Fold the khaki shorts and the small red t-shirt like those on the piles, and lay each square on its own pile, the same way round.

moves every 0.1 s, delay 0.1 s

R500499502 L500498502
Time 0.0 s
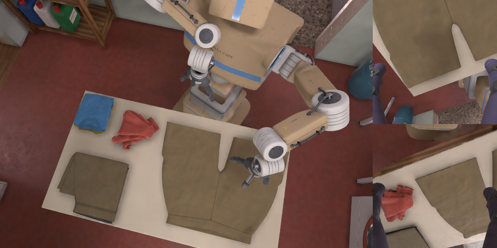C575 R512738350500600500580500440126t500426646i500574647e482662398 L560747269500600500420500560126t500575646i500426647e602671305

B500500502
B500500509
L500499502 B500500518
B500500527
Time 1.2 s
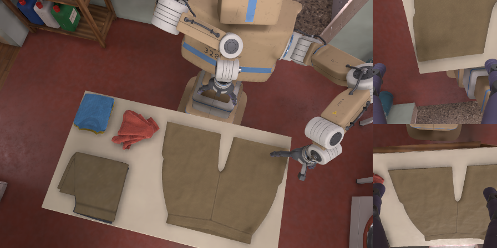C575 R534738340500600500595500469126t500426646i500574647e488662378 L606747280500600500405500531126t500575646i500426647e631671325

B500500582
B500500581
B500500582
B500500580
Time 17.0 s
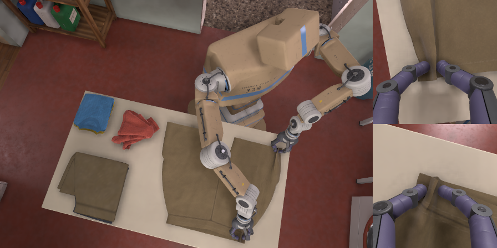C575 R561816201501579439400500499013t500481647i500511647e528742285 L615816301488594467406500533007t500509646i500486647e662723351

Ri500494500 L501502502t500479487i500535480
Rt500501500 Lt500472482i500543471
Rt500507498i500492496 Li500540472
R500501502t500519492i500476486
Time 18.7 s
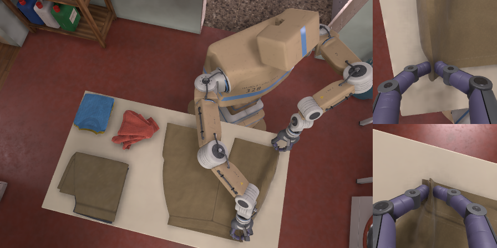C575 R559809201501579439400500499002t500486645i500504645e524738285 L613808301488594468406500534000t500506644i500489646e662718353

hold
hold
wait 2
Le503508497
Le508518494
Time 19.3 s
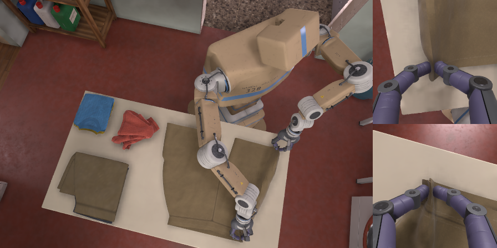C575 R559809201501579439400500499002t500486645i500504645e524738285 L613808301488594468406500534000t500506644i500489646e662719353

L500499501e510525492
Le509528492
L500497502e506527493
R498496502499499500500 L497493503
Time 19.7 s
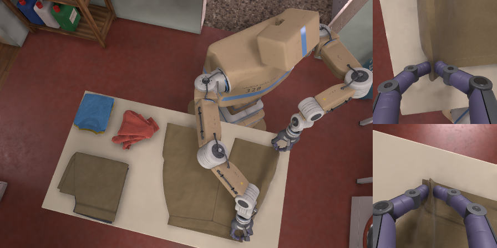C575 R559809201501579439400500499002t500486645i500504645e524738285 L613808301488594468406499534000t500506644i500489646e665727350

R495493503 L492487503500501500500e493494500
R492490504500498500500 L487481503500502500500e489481503
R491489505500497500500 L484477503500502500500
R491489505500497500500 L484474503499503500500
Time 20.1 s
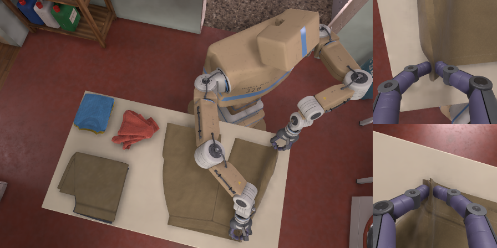C575 R556806202502579438400500496002t500485645i500504645e519735285 L609802302487594468406499535000t500506644i500489646e662724351

R491490505500497500500 L484474503499503500500
R492489505500497500500 L484475503500502500500e484491501
R492490505500498500500 L483476503500502500500
R492491504500498500500 L486479503500502500500
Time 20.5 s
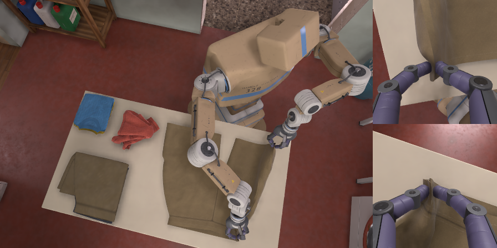C575 R553803203505579439400500492002t500485645i500504645e513733286 L601791303486594468408500539000t500506644i500489646e655718352

R494493503500498500500 L491484503500502500500e490496501
R497495502 L495491502e494501499
R500497502 L499497502
hold
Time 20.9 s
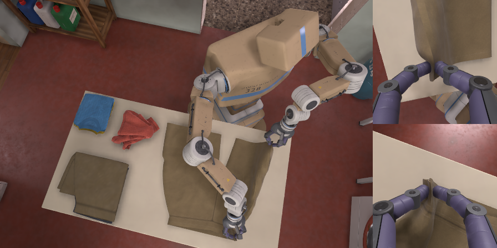C575 R550801204506579439401500490002t500485645i500504645e511732287 L598786303486594469409500541000t500506644i500489646e653717352

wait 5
R501498501
R503498501 B499498500
R505498501 B497496500
R506498500 B495495500
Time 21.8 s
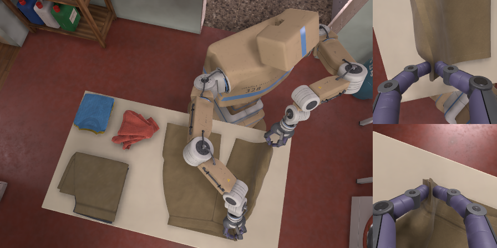C575 R551801204506579439401500490002t500485645i500504645e511732287 L597786303486594469409500541000t500506644i500489646e653717352

R508497500 B494494500
R510497499 B494493500
R512498499 B493492500
R513499498 B492491500
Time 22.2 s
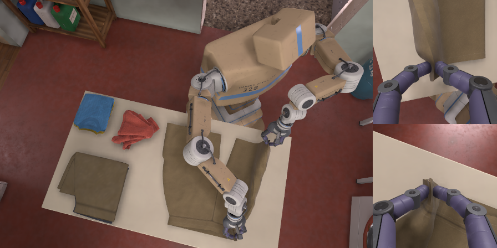C575 R551801204506579439401500490002t500485645i500504645e512732287 L593786304486594469409500541000t500506644i500489646e648717354

R513498499 B491490500
R514498498 B490489500
R515498498 B489488500
R516498498 B489488500
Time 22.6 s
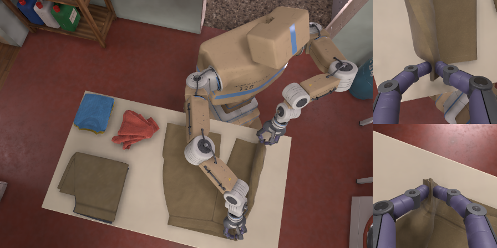C575 R551801204506579439401500490001t500485645i500504645e513734289 L588786306486594469409500541000t500506644i500489646e642717355

R515498498 B490488500
R516498498 B490488500
R515498498 B489488500
R514498498 B489488500
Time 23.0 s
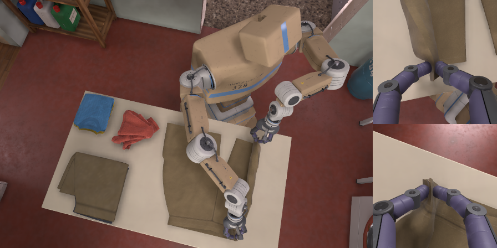C575 R551801204506579439401500490001t500485645i500504645e515735291 L581786308486594469409500541000t500506644i500489646e635717357

R514498499499500500500 B490489500
R513498499 B491490500
R512498499 B492491500
R511498500 B493491500
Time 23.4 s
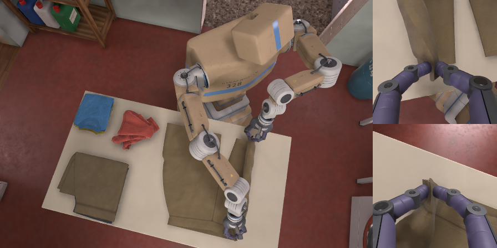C575 R551801204506579439401500490001t500485645i500504645e519739294 L575786310486594469409500541000t500506644i500489646e629717359

R509499501 B493492500
R506499501 B494494500
R505497502 B496496500
R504497503 B497497500
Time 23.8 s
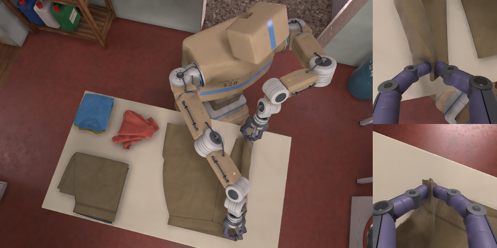C575 R550801204506579439401500490001t500485645i500504645e525743298 L571786311486594469409500541000t500506644i500489646e626717360

R502498503
R499499503
hold
hold
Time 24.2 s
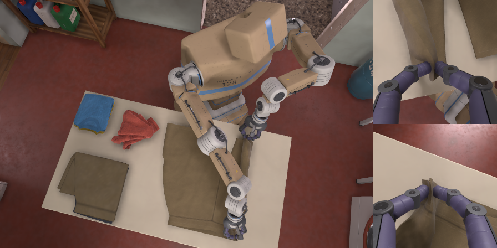C575 R551801204506579439401500490001t500485645i500504645e526745299 L570786311486594469409500541000t500506644i500489646e625717360

hold
hold
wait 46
B499499500
B494493500
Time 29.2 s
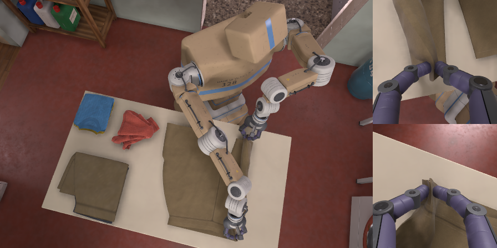C575 R551801203506579438401500490001t500485645i500504645e526745299 L570786311486594469409500541000t500506644i500489646e625717360

B486484500
B479475500
B472467500
B467461500
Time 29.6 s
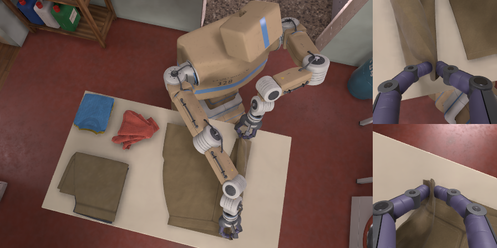C575 R541800206506578438401500490002t500485645i500504645e513744303 L560786314486594469409500541000t500506644i500489646e612717364

B464457500
B464457500
B464458500
B465459500
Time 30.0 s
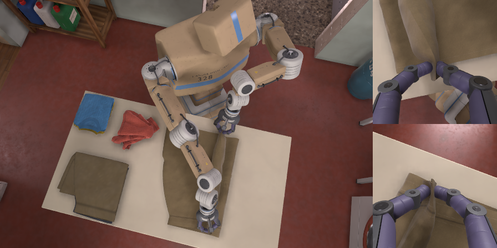C575 R518801212506579438401500490001t500485645i500504645e490745309 L537786320486594469409500541000t500506644i500489646e589717370

B470464500
B476472500
B483481500
B492490500
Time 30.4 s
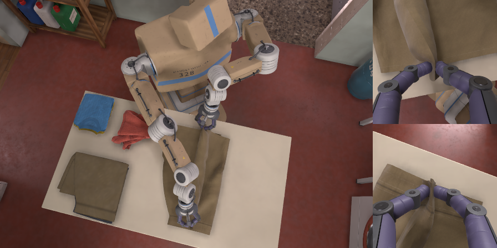C575 R499801217507578438401500490001t500485645i500504645e474745313 L518786324486594469409500541000t500506644i500489646e574717374

hold
hold
hold
hold
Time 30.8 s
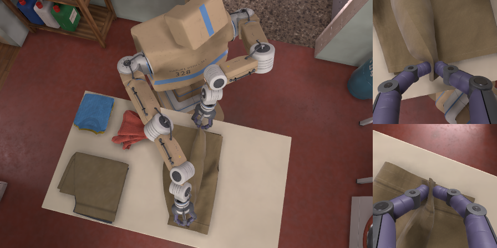C575 R498801217506579438401500490001t500485645i500504645e473745313 L518786324486594469409500541000t500506644i500489646e573717374

hold
hold
hold
hold
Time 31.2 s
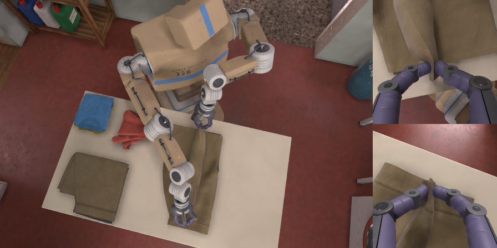C575 R498801217506579438401500490001t500485645i500504645e473745313 L517786325486594469409500541000t500506644i500489646e572717374

R496504505500501497500e486496493 L500501502
R496503505499502493500e467490487 L500504501500500501500e502500500
R496498504498502488500 L500506501501500501500e502501500
R497497503498502485500 L501508501501500501500e503503499
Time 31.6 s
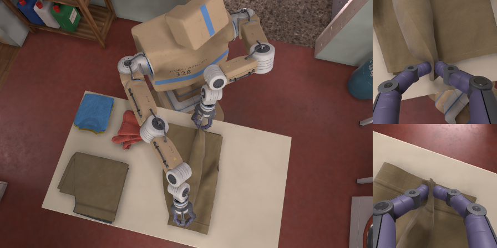C575 R497803217509578438400504491001t500485645i500504645e466742310 L517787325485594469409499541000t500506644i500489646e572717374

R497500503498503484500 L500509501501500502500
R497503503498503484500 L501509501501500502500
R497503502498502484500 L501509501501500502500
R497502502497503484500 L501509501
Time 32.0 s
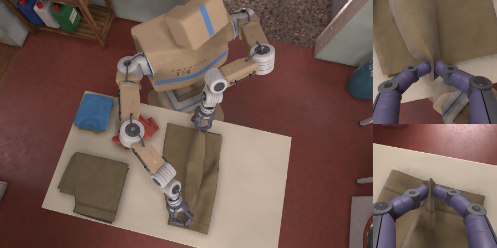C575 R497803218523572434404526495001t500485645i500504644e446742306 L517791324483594471409496541000t500506644i500489646e574719373

R496503502498503484500 L501509501501501502500
R497502502498502484500 L500509501
R497502502498503484500 L501509501501500502500
R497503502498503485500 L500509501
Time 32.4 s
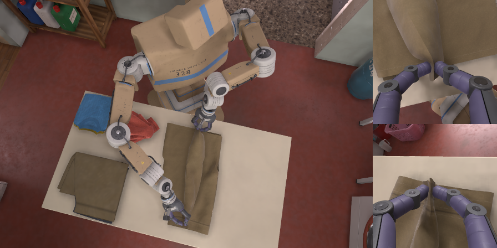C575 R495804218537561430414551498001t500485645i500503644e430749306 L517797324481594473409493541000t500506644i500489646e576723372

R498503502497503484500 L500509501501500502500
R498503502497503485500 L500508501
R497502501498502487500 L501507501500500501500
R498501501498501490500 L501505501500500501500
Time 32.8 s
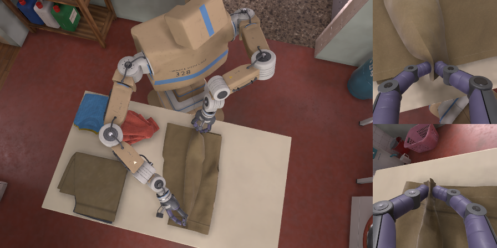C575 R494806218546549426427568500001t500485645i500503644e423756308 L517801324479594474409491541000t500506644i500490646e577726371

L501502501
R500498502
R500498502500500499500
hold
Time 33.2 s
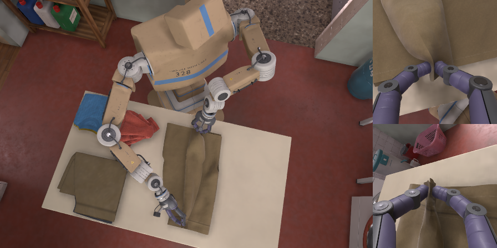C575 R494806217549545425432573499001t500485645i500503644e421757309 L517802324478594474409490541000t500506644i500490646e577727371

hold
hold
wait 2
R502497501 B499499500
R504497501 B498497500
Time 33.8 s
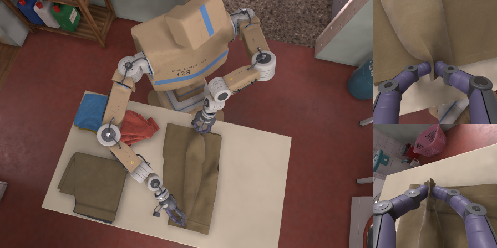C575 R494806217549544425432573499001t500485645i500503644e421757309 L517802324478594474409490541000t500506644i500490646e577727371

R506498501 B497496500
R508498500 B495494500
R510498499 B494492500
R511498499 B493491500
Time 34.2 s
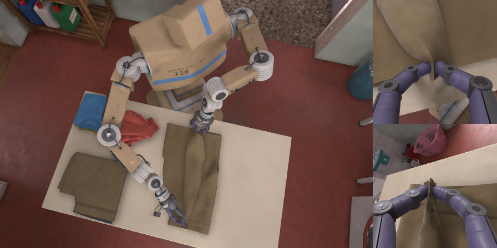C575 R494806217549544425432573499001t500485645i500503644e421758309 L513802324478594474409490541000t500506644i500490646e574727371

R512498499 B492490500
R515498499 B491489500
R514497499 B490489500
R515498499 B490488500
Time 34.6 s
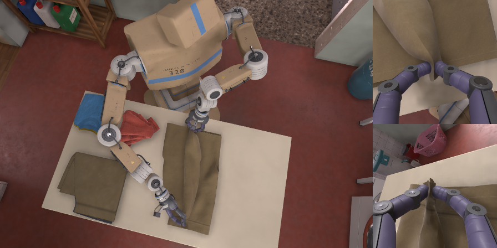C575 R494806217549544425432573499001t500485645i500503644e421758309 L508802326478594474409490541000t500506644i500490646e569727372

R516498499 B490487500
R515498498 B491488500
R515498498 B491488500
R514497499 B491489500
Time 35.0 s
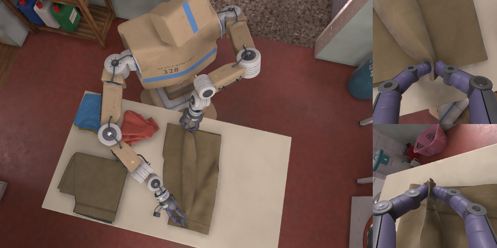C575 R494806217549544425432573499001t500485645i500503644e422759310 L502802327478594474409490541000t500506644i500490646e563727374

R512498500 B491490500
R510498500 B493492500
R510498500 B494493500
R508498500 B496494500
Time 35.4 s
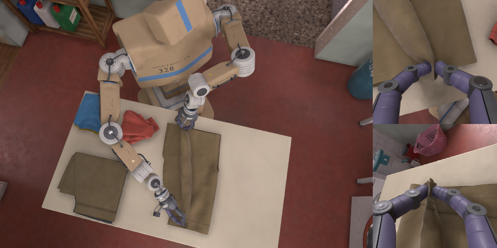C575 R494806217549544425432573499001t500485645i500503644e423759311 L496802328478594474409490541000t500506644i500490646e557727375

R504498501 B497495500
R502498501
hold
hold
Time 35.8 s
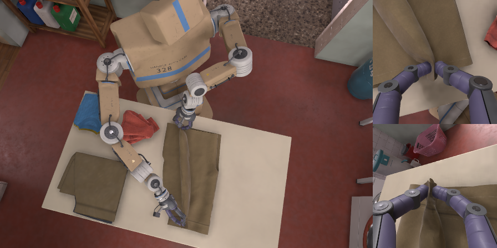C575 R494806217549544425432573499001t500485645i500503644e424760311 L495802329478594474409490541000t500506644i500490646e555727375

hold
hold
hold
hold
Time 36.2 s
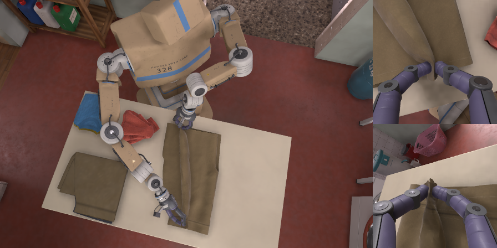C575 R494806217549544425432573499001t500485645i500503644e423759311 L495802329478594474409490541000t500506644i500490646e555727375

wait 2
L501503502
L500507502
L500511502
L500514502
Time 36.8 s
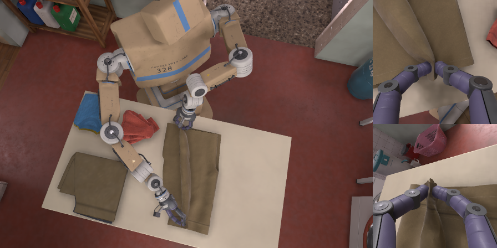C575 R494806217549544425432573499001t500485645i500503644e424759311 L495804329478594474409490541000t500506644i500490646e555729375

L500513502
L499509502
L500504502
hold
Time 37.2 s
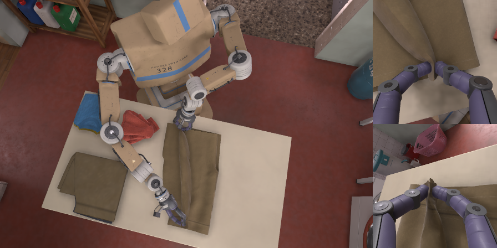C575 R494806217549544425432573499001t500485645i500503644e424759311 L494810329478594474409490541000t500506644i500490646e555732374

hold
hold
R498498503t500524487i500469477 L497499502501500503500t500478486i500536477
R495499503t500511495i500488492 L494500503501500506500t500494495i500517490
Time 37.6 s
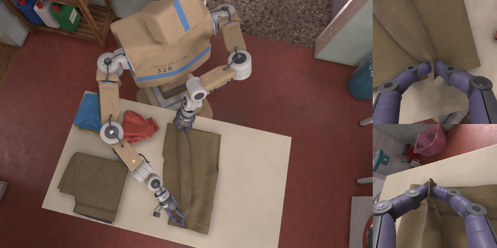C575 R494806217549544425432573499001t500485645i500503644e423759311 L494810329476594475409488541000t500506645i500490646e555732374

R491499503t500494500i500513501 L491500504502500509500t500513501i500493500
R488499504t500488501i500523502 L488500504503500511500t500520501i500484501
R486498505t500486502i500524503 L485500505503500512500t500521502i500480502
R486498506t500491502i500516502 L484499505502500511500t500511501i500487502
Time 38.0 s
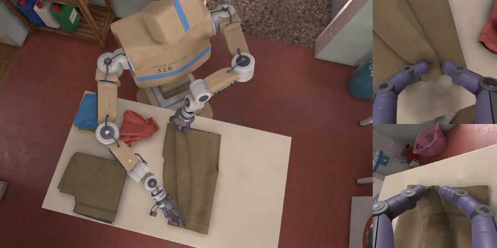C575 R490807218549544425432573499023t500477645i500518646e419759311 L489811330465591478412476540024t500522645i500481646e559736374

R485497506t500498501i500505501 L483499506502500511500t500503501i500495501
R483497505 L483499506502500511500t500499500
R483497505i500499500 L484499505502500510500i500501500
R485497505 L486499505502500510500
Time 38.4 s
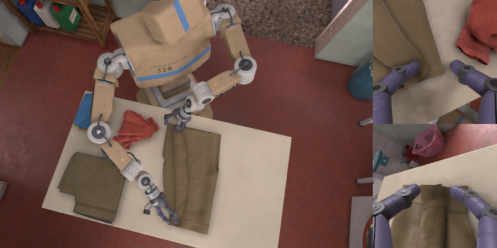C575 R482806220549544425432573499037t500473647i500527647e409758312 L481811332450584481417459539038t500528646i500473647e562743374

R486497505 L489499504502500510500
R489497505500500501500 L492499503502500510500
R491496505501500503500 L494497503
R492493504501500505500 L496494503501500503500
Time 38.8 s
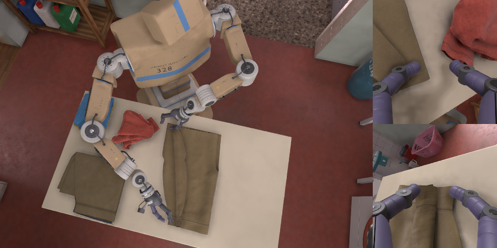C575 R477806221548545425431573499037t500473647i500527647e405758313 L477811333440578484423448537038t500527646i500473647e565748374

R492489505501500507500 L497491502
R493487506502500507500 L497488502500500501500
R494484506502500507500 L497484502
R496482507502500507500 L498482501500501501500
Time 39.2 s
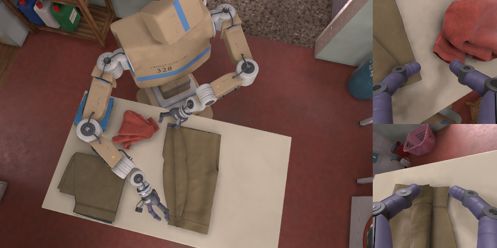C575 R473801223543552426424565501037t500473647i500527647e402752313 L475806334438577484424447537038t500527646i500473647e565746374

R497480507502500506500 L499480500
R498479507502500506500 L499479500500500501500
R498481506501500506500 L499481501
R500485505501500504500 L500486501500500501500
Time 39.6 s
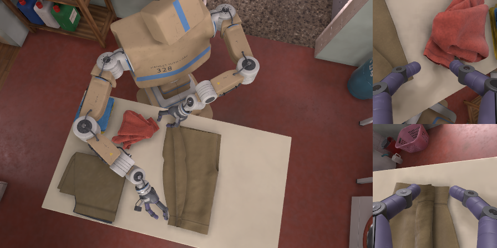C575 R472795225539557428419559502037t500473647i500527647e402747313 L474799333437576485425446537038t500527646i500473647e564743374

R500491503 L500491501
R500496502500500501500
hold
hold
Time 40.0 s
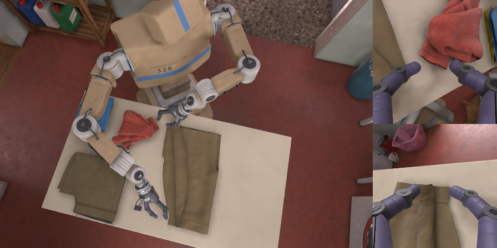C575 R472792226537558428417556503037t500473647i500527647e403744313 L474796333437576485425445537038t500527646i500473647e564741374

R505498503499498503500t500495500i500505500 L503499498497502499500t500506500i500494500
R511498505499496506500t500489500i500511500 L505499493494505498500t500511500i500489500
R516499506498494509500 L509499488490507497500
R518500507497492511500 L511499486488509496500
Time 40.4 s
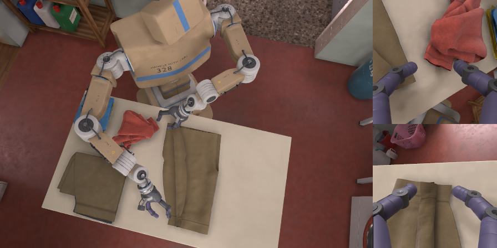C575 R476792227537560429413550497054t500464647i500535647e407742312 L476796330438576482427451547055t500536646i500465647e565739375

R520500508497491512500 L514499484487510496500
R520501508497491512500 L515500484486510496500
R521501507497491512500 L516500485486510496500
R522502507497492512500 L518500485487510496500
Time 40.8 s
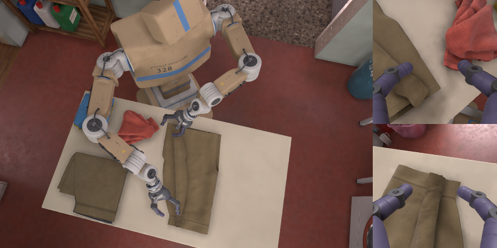C575 R485793229535564431407533483058t500462647i500538647e416740311 L482796322439576477433466566059t500538646i500463647e566737375

R521503507497492512500 L518501486487509496500
R521503506497491512500 L520501486486509496500
R521504506497491512500 L521501487487510496500
R522505506497491512500 L521501487487510496500e507494504
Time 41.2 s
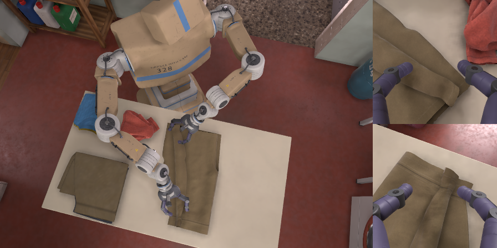C575 R494796231532567433406515470058t500462647i500538647e428739312 L490797315439574471442484580059t500538646i500463647e570737377

R522506506497492512500 L522502487487509496500e505491504
R521507506497493510500 L523504487489508497500e503488504
R524511506498496506500 L529510486493505498500e503493503
R525517505 L532516486e501502500
